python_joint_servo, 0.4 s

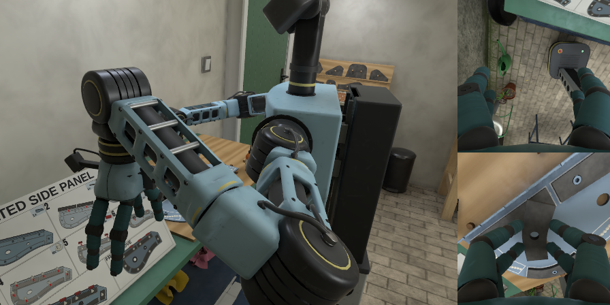R joints 64 47 -75 105 -108 90 13, 455 -182 901, 0 0 -100, -73 -68 0, 32, tips 19 -20 131, 19 28 131, -19 26 131, -19 -21 131. L joints 104 107 -73 130 -73 115 -63, 272 413 1122, 0 0 -100, 0 -100 0, 112, tips 19 66 131, 19 -66 131, -19 -66 131, -19 66 131. Torso joints 724. Base. Camera 29 786 1444, 22 -90 -38, -97 -25 5
right.servo_j([1.126, 0.829, -1.314, 1.836, -1.877, 1.573, 0.219])
right.gripper.move(0.032)
right.move_thumb(0.019, -0.020, 0.131)
right.move_index(0.019, 0.028, 0.131)
right.move_middle(-0.019, 0.026, 0.131)
right.move_ring(-0.019, -0.021, 0.131)
left.servo_j([1.818, 1.870, -1.282, 2.275, -1.269, 2.013, -1.108])
left.gripper.move(0.112)
left.move_thumb(0.019, 0.066, 0.131)
left.move_index(0.019, -0.066, 0.131)
left.move_middle(-0.019, -0.066, 0.131)
left.move_ring(-0.019, 0.066, 0.131)
torso.move(0.724)
base.move(0.000, 0.000, 0.000)

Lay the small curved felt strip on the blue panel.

right.servo_j([1.122, 0.843, -1.311, 1.840, -1.874, 1.565, 0.209])
right.gripper.move(0.017)
right.move_thumb(0.019, -0.013, 0.129)
right.move_index(0.019, 0.016, 0.128)
right.move_middle(-0.019, 0.013, 0.127)
right.move_ring(-0.019, -0.009, 0.127)
left.servo_j([1.821, 1.860, -1.275, 2.286, -1.260, 2.018, -1.085])
base.move(0.006, 0.039, 0.025)
